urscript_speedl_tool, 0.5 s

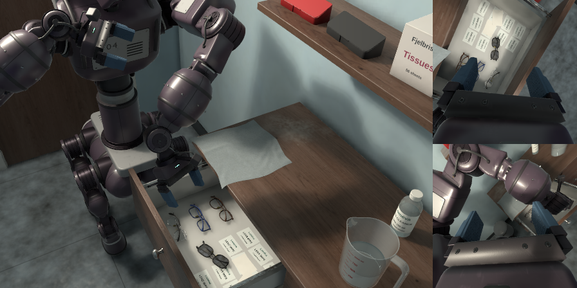R -234 571 1008, 92 38 2, -9 27 -96, 94. L -80 908 809, 42 83 -36, -66 1 -75, 94. Camera 1826, 1 67 74, 100 -1 0

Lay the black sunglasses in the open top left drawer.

speedl(in_tool([0.000, 0.000, 0.000, 0.00, 0.00, 0.00]), a=5) # right
rq_move(0) # right
speedl(in_tool([0.000, 0.010, -0.019, 0.00, 0.00, 0.00]), a=5) # left
rq_move(0) # left
